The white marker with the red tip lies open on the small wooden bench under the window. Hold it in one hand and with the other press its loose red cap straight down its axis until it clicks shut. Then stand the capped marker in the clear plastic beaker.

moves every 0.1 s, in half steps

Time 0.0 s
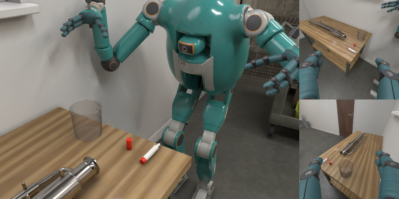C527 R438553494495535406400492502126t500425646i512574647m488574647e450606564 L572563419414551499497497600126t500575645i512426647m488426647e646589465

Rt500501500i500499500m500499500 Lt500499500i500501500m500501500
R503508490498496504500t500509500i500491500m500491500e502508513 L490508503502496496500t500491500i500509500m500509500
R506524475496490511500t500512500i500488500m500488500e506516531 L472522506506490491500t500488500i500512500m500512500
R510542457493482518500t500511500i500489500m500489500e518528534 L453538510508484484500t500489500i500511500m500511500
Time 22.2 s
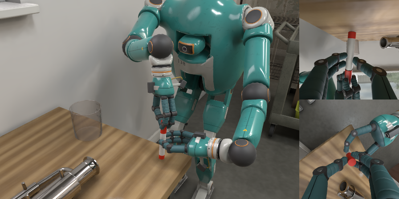C527 R507607427504596474546475415006t500489643i512512646m488512646e482572511 L511620423416520551447490416011t500516645i512488646m488486646e591600461

R500506500t500519490i500482492m500482492 L500506500t500489496i500509496m500506498
R500508500t500517492i500484493m500484493 L500508500t500501500i500500501m500499500
Rt500515493i500486494m500486494 L500506500t500502500i500499500m500498500
Rt500514494i500487495m500487495 L502502499t500503500i500498500m500497500
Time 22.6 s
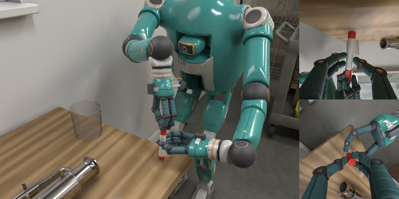C527 R507608427504596474546475415006t500489643i512512646m488512646e482572511 L511621423416520551447490416015t500518646i512487647m488485646e590599461

Rt500513494i500488495m500488495 L512498493t500503500i500497500m500497500
R500496500 L525494486t500508500i500489500m500492500
R500474503t500512495i500489496m500489496 L536486478t500514499i500483500m500485500
R498450507 L544478475i500485500
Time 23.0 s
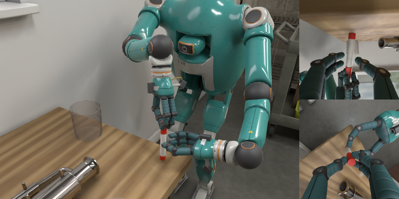C527 R507606427505596474546475415007t500489644i512512647m488513647e482571511 L515620420416520551447490416031t500526646i512478646m488477646e593598459

R490430513500496500500i500490496m500490496 L547466472t500508500
R476420521503492500500 L545460474t500503500
R447424530504484502500 L538460474i500498500
R421436535506476501500 L532468479
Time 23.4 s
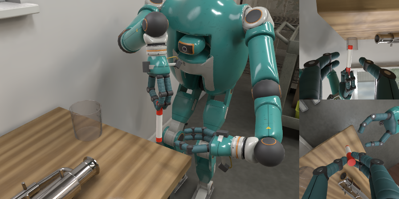C527 R502590432505597475551476418007t500489644i512513647m488513647e476565511 L525612414416520550447490416047t500533645i512469646m488468646e597594456

R406450538507472500500e428462524 L522478486
R400458540508470501500e417444533 L516486491
R396460541507468502500e416436538 L509492496
R396464541508470501500e428440541
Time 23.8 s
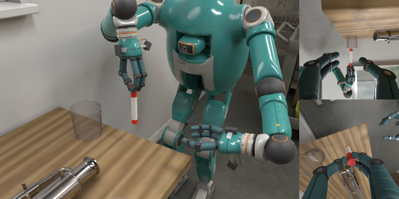C527 R484581439509598481566480428007t500489644i512513647m488513647e460554517 L528609412416520550447490416048t500533645i512468646m488468646e599592454

R396468541507470500500e440444537
R396472541507472500500e450452537
R395478544507474502500e459464536
R397486543507476502500e465464536
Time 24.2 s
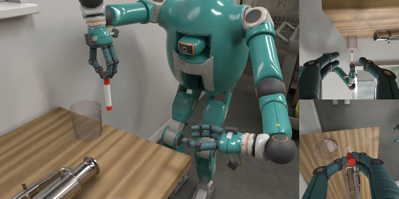C527 R459574450512599489582484444007t500489644i512513647m488513647e448545526 L529609412416520551447490416048t500533645i512468646m488468646e599592454

R409492539506478501500e473472530
R424496532503484500500
R445500524503488500500
R464502515
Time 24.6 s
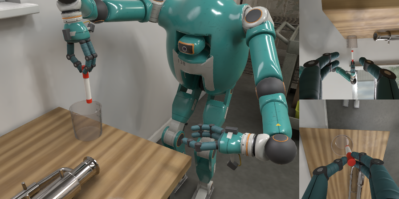C527 R442573457513599493588485455007t500489644i512513647m488513647e444541531 L529609412416520551447490416048t500533645i512468646m488468646e599592454

R483502508501496502500
R494500502
R500500500
hold
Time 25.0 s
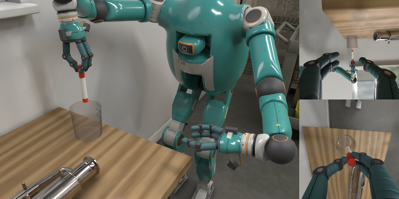C527 R440573458512599494589486457007t500489644i512513647m488513647e443540531 L529609412416520551447490416048t500533645i512468646m488468646e599592454

R500504500
R500514500
R500526500
R501542502
